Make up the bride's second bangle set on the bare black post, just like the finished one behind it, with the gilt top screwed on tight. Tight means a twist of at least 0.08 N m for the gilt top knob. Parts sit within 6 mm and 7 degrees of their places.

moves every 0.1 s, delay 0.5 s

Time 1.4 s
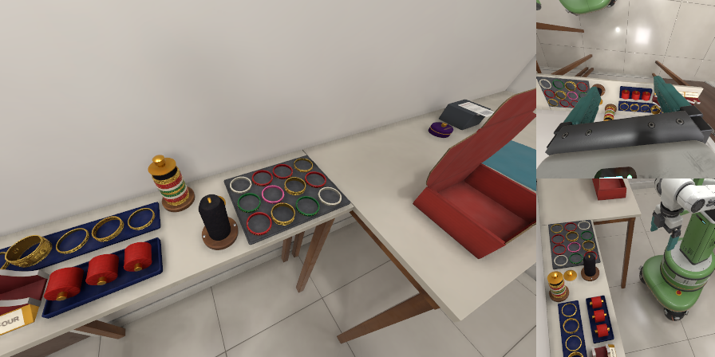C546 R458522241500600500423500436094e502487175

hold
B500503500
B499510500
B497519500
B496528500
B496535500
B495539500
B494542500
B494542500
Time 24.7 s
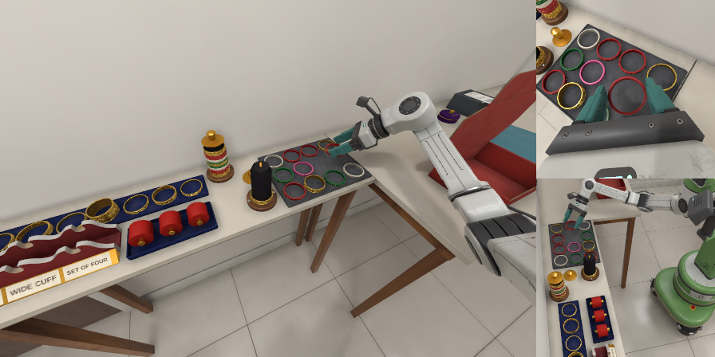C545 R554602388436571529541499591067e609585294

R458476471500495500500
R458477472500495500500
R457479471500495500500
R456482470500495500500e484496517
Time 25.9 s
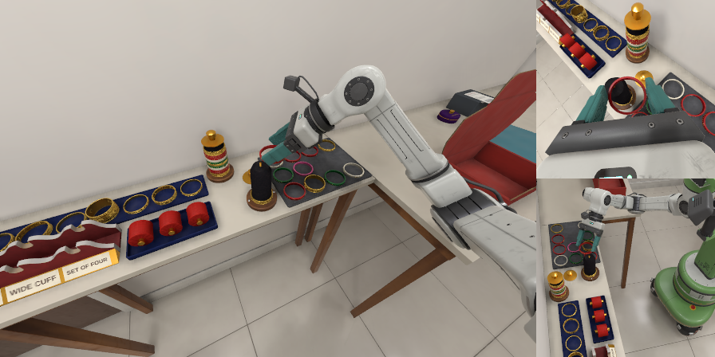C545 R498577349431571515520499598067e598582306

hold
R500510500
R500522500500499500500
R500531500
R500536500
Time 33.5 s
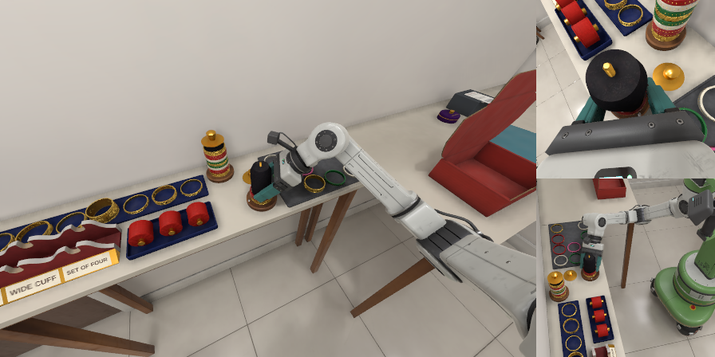C545 R492606345429570500500500600067e593595296

hold
R514497500
R529494500
R542493503500501500500
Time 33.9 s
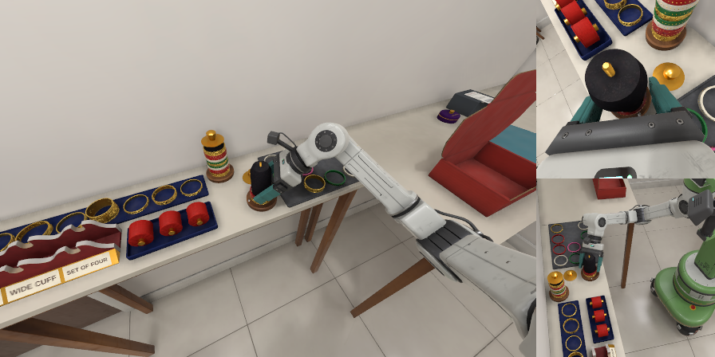C545 R492606344429570500500500600078e593595296

R549494507500503500500
R552496514500505500500
R551498519500506500500
R550500523499507499500
R550500524499508499500
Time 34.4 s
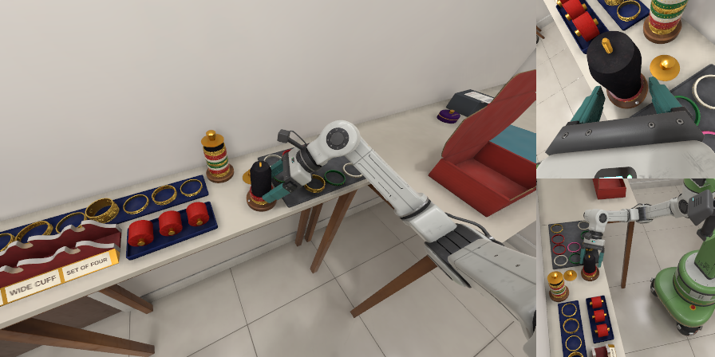C546 R500605344429570501501500600078e596597292

R550500525500508500500e512496491
R549501524500508500500
R549501524500508500500
R549500525500508500500
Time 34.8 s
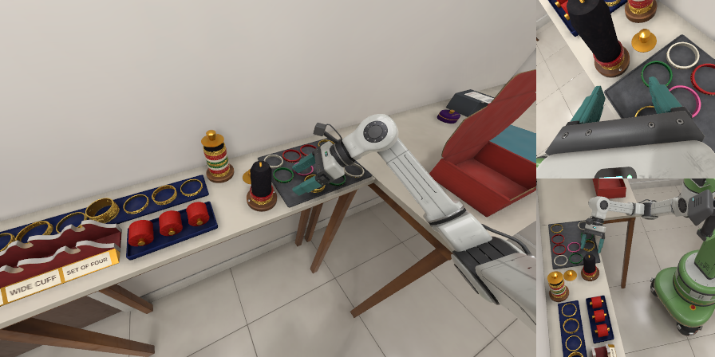C545 R521603351429570506508500600078e605595286

R550500525500508500500
R548501524500508499500
R541500520501507499500
R530500515501506500500
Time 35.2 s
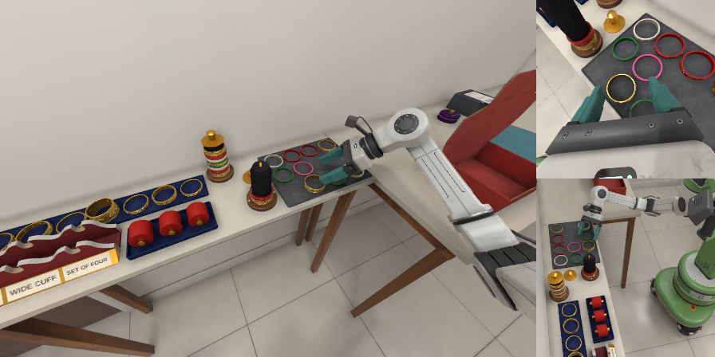C545 R542603362430570514520501598078e611592283

R517500508
hold
R500500500
hold
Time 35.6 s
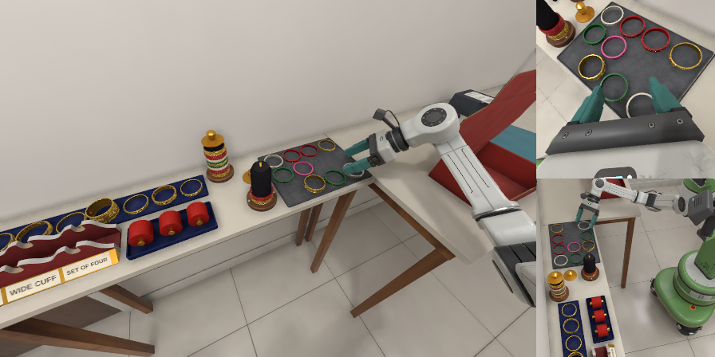C546 R563605371433571522531501595078e616589281

R499502500
R499514499
R499526499
R500525500
R500516500500500499500
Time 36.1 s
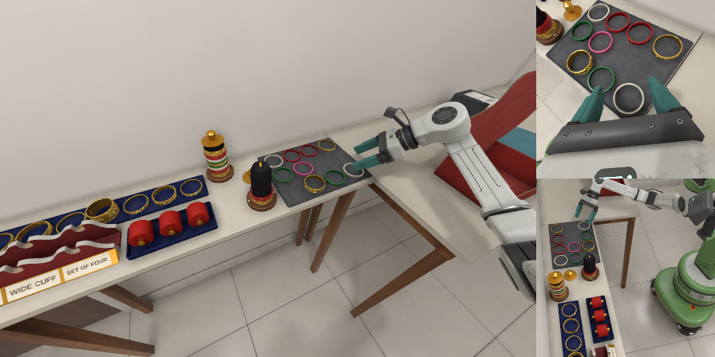C545 R569604375433570525535500594078e618586283

R500507500
hold
hold
R500500499500500500486
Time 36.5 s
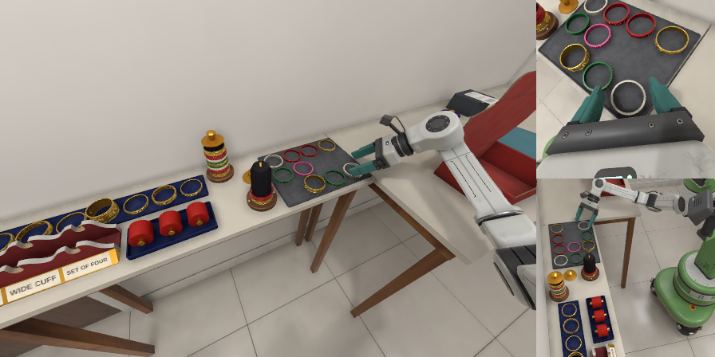C546 R569612374433570525535500594078e616589280

hold
hold
R500499500
hold
hold
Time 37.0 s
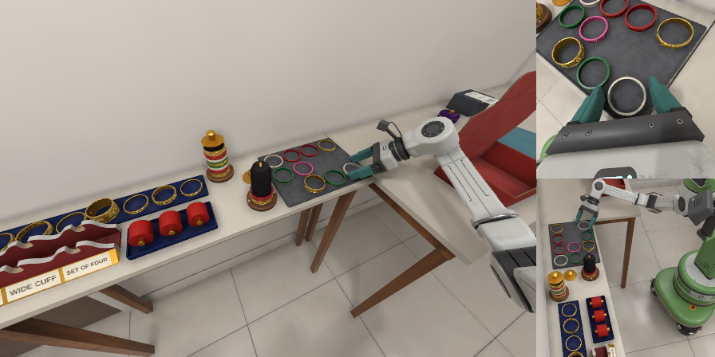C546 R569615374434571525535500594078e615590279

hold
R500500500500500500496
hold
hold
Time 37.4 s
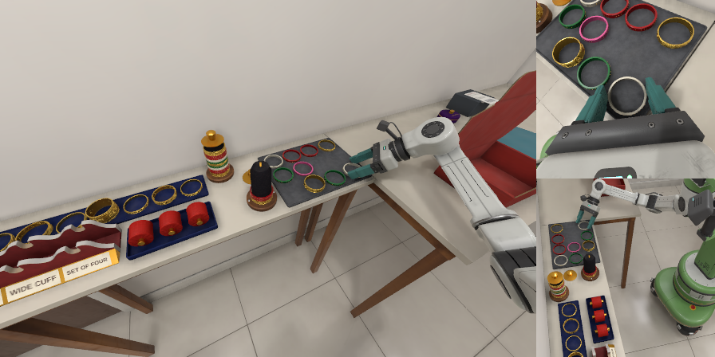C545 R569614375434571524535500594067e615589281

R500486500
R500471500
R499457499
R495451498
R485452494500499500500
R472460489500497500500
R460472485500496501500
R454482482500495501500e491503510
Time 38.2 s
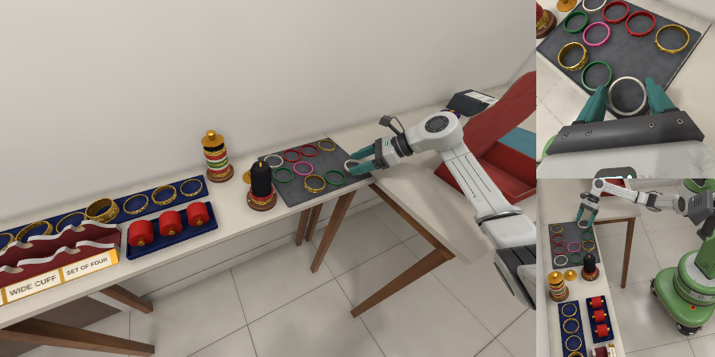C545 R569608375434571525535500594067e617587282

R451487481500495500500
R450488481500495500500
R450488480500495500500
R451488480500495501500
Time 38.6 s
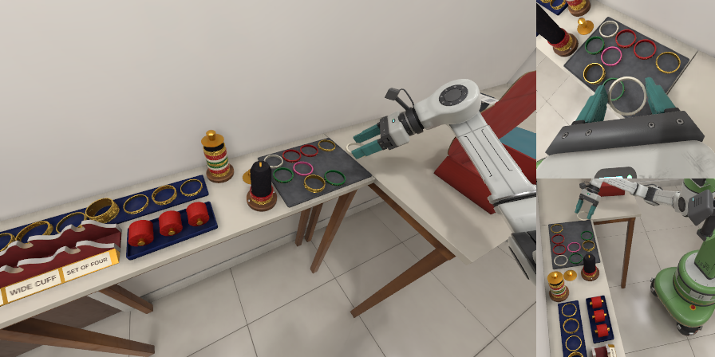C546 R563590372434571524534500594067e620581284

R451488481500495501500
R450489481500495500500
R450492480500495500500
R450495480500495500500
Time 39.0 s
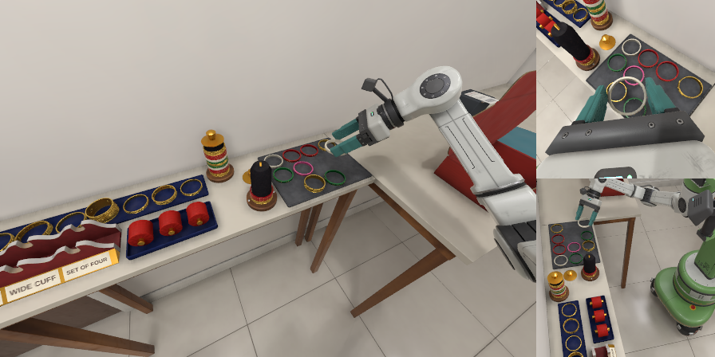C545 R542582365432571519526500596067e616580291

R450498481500495501500
R451499481500495501500
R459500484500496500500e476501516
R469500487500497500500e481501512
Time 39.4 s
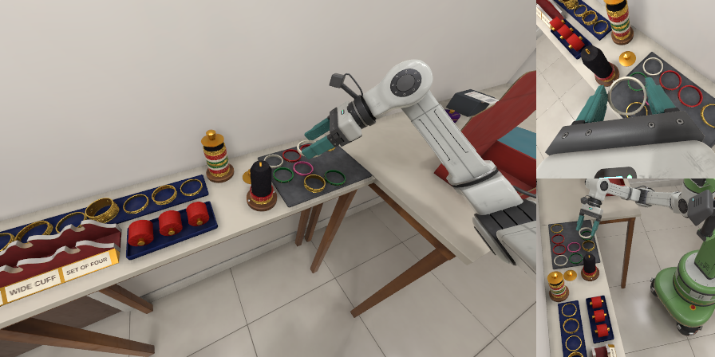C546 R522579356431571514520500598067e611580297

R483500493
hold
hold
hold
